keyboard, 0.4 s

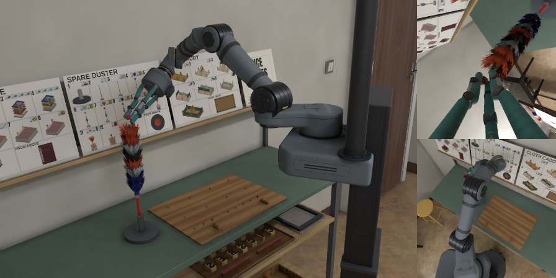R -293 414 1378, -53 58 -62, 36 81 46, 18. Base. Camera 888, -1 35 94, 100 4 0

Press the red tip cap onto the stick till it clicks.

> f9 x18
